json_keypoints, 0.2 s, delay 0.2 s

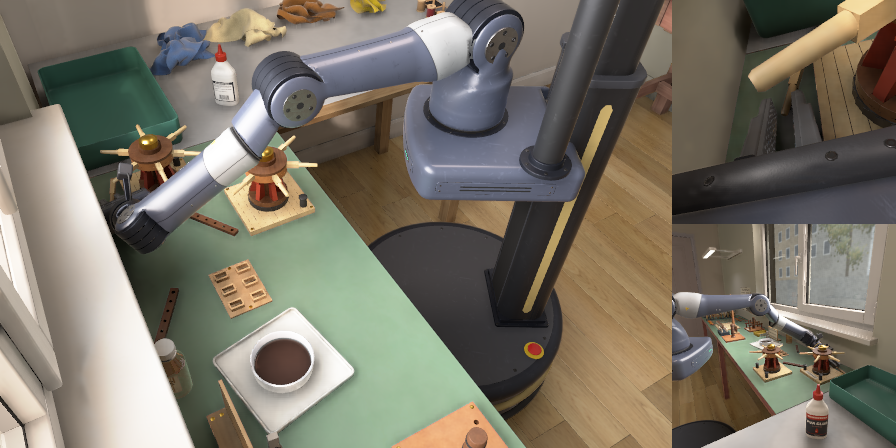R 757 125 18, 55 -72 -43, -79 -61 0, 18. Base. Camera 302 968 833, 1 -70 -72, -100 -2 1
{"arm": {"points": [690.7, 211.5, 69.1, 771.6, 136.9, 17.6, 741.5, 113.9, 17.5]}, "base": [0.0, 0.0, 0.000]}

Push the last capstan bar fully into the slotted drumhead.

{"arm": {"points": [694.3, 206.5, 68.5, 774.5, 132.1, 15.7, 744.2, 109.4, 15.2]}, "base": [0.0, 0.1, 0.001]}
